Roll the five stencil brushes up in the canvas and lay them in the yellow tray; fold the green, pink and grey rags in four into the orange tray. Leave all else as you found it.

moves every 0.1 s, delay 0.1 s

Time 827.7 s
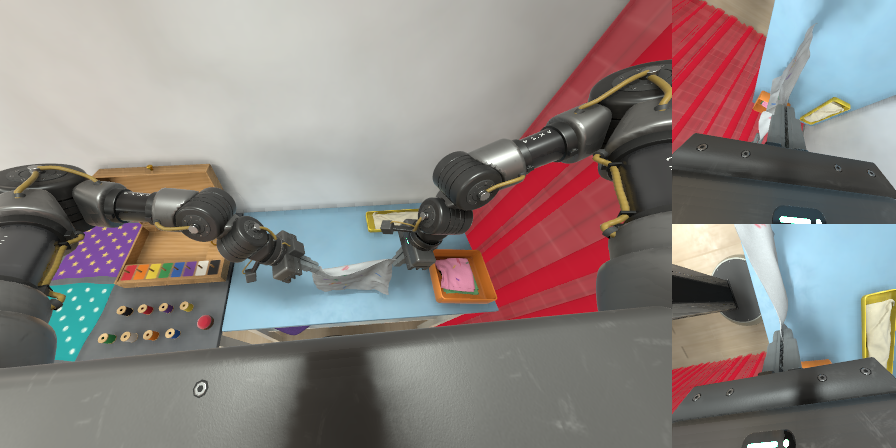C557 R544648309480598499493500600002e610551326 L490647305561579505476513596002e386577306 E495557

R502512505 L497512504
R501512507e501507500 L497513506
R501512508e501506501 L498513508
R500512509 L499512510
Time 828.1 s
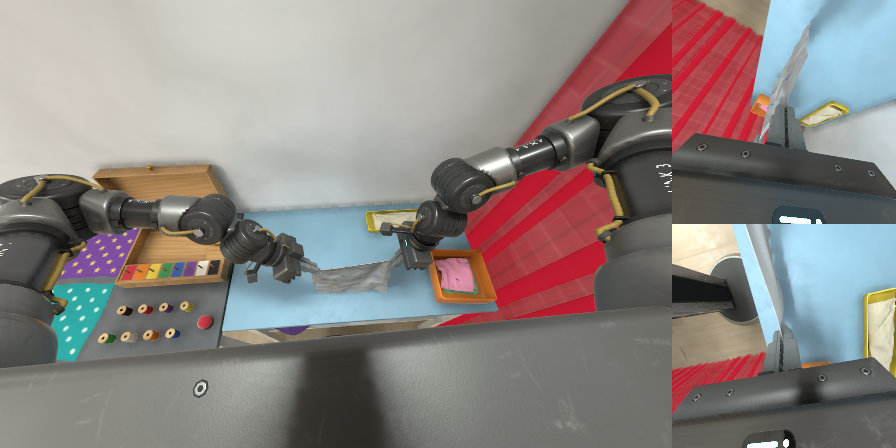C557 R544653312480598498493500600002e611555326 L488653307561579504476513596002e385581304 E495557

R500512511 L499511510
R499510512 L499510511
R499510512 L499510512
R499509512 L499509513
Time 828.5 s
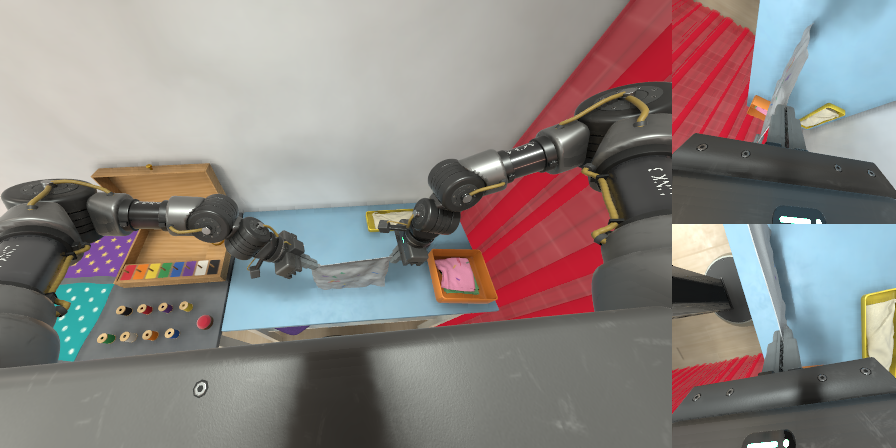C557 R544657316480598498493500600002e611557326 L488657311561579504476513596002e386583304 E495557

R499508513 L499508514
R499506513 L499507513
R499505514 L499505514
R499504515 L499504515e503496503
